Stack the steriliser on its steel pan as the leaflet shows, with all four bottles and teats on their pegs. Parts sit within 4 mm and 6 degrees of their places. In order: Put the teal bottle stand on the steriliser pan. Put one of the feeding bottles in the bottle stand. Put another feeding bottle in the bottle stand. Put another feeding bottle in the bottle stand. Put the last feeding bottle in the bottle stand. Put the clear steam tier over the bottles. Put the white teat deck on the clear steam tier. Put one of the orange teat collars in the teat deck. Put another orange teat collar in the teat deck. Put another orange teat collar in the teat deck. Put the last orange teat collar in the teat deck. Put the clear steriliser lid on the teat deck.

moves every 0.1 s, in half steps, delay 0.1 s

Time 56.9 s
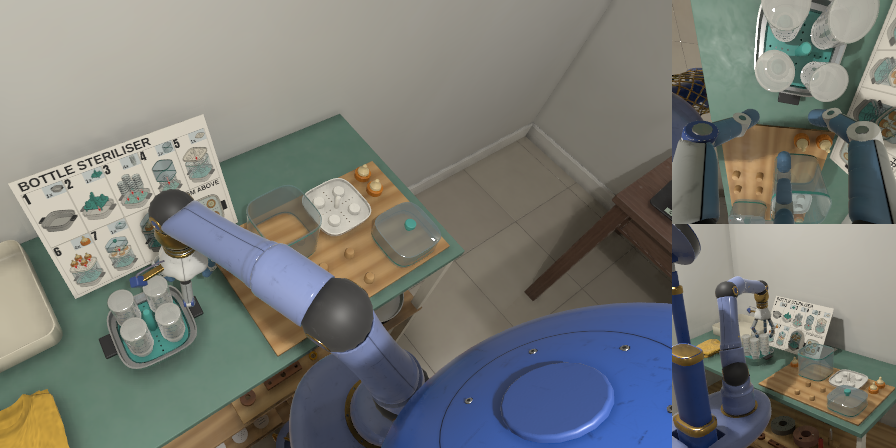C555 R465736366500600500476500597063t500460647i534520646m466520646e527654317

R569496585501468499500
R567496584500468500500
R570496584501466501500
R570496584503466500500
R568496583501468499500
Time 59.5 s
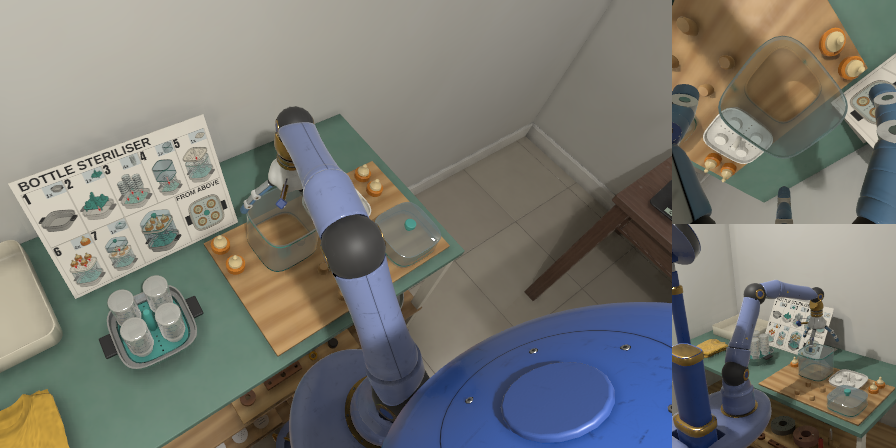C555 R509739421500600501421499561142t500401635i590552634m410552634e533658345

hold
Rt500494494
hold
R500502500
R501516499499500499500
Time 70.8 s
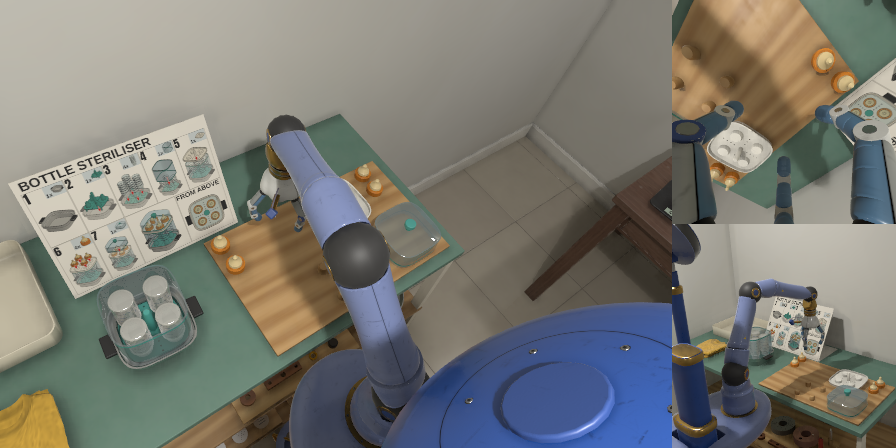C555 R508739415500600499423500564084t500443647i540523647m460523647e534656341

R582528570501498499500t500509500i489494500m510494500
R581530572503498500500t500511500i489494500m511494500
R581532572503498500500t500512500i494497500m510495500e509532559
R581532572501496499500t500512500i495497500m505498500e512538562
R578530569t500513500i497498500m504498500e516540563
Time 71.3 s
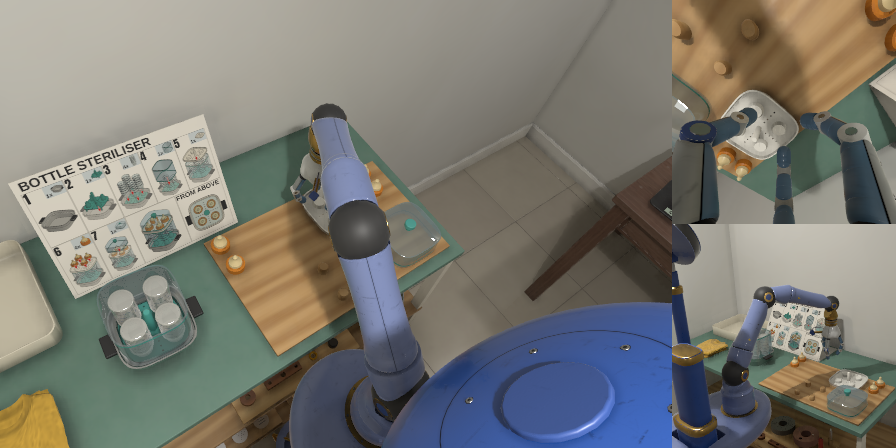C555 R527746432500600499422500563053t500457647i526515647m473515647e537663356

R566532559t500504499i498499499m502499499
R551532545t500508497i488493495m512493495
R531530528t500503500i499500500m500499500
R518524516t500503501
R507516507t500502501i505503502
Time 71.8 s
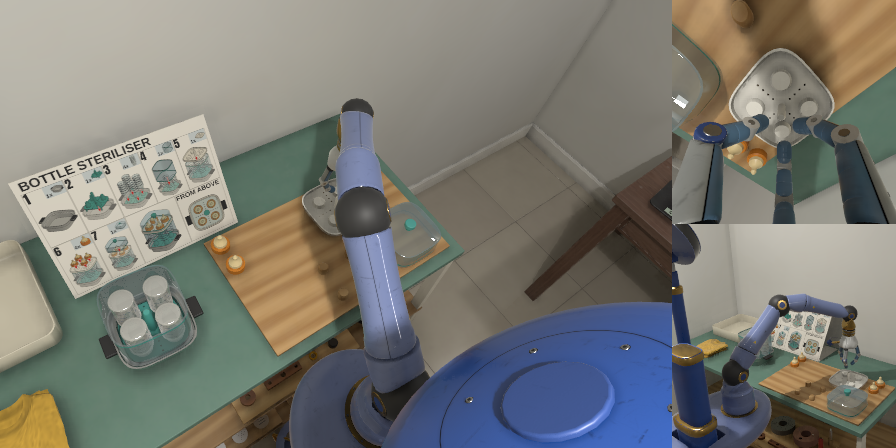C555 R544755448500600499421501561028t500473645i517510644m483510644e541672369

R501510501t500506498i493495497m508496497
R500506500t500502500i501500500m499501500
hold
Rt500498501
Rm498501501
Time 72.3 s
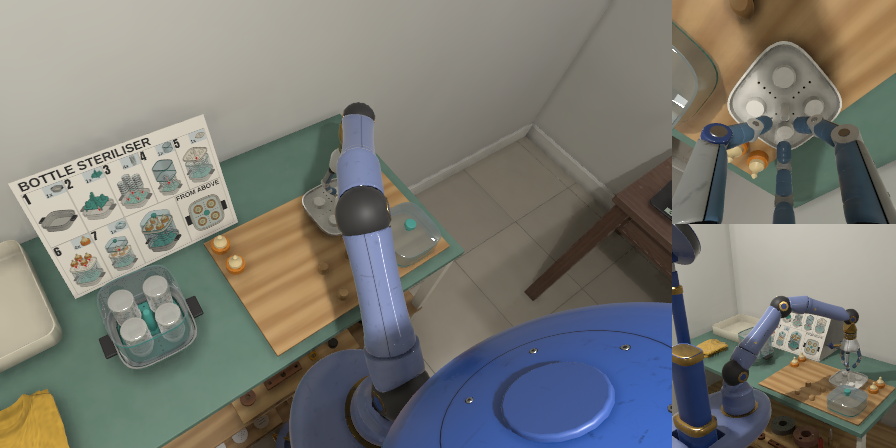C555 R545758449500600500421501561028t500476646i518510645m482511645e541673370

R500502500
R500514497500498500500
R498528496
R498538496501498501500
R499540499
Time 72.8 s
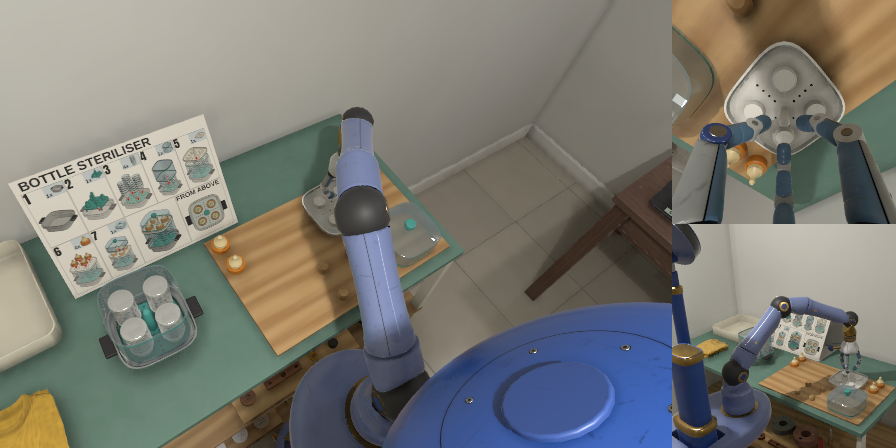C555 R545762448500600500420501561034t500475647i521512646m478512647e541673371

R500532500
R500522500
R500516500
R500510500
R500504500
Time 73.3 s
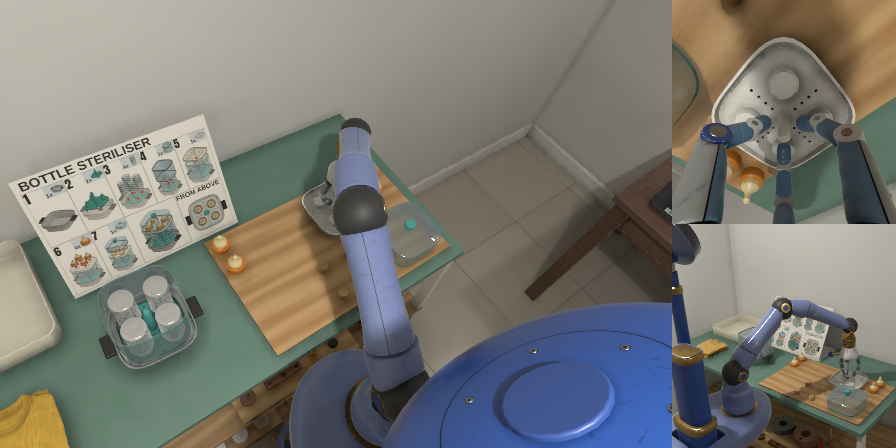C555 R545769448500600500420500560034t500475647i521512646m478512647e540675372

hold
hold
Rt500503500i499499500m502499500
Rt500505500i497498500m504498500
Rt500505500m504498500
Rt500505500i496498500m504497500
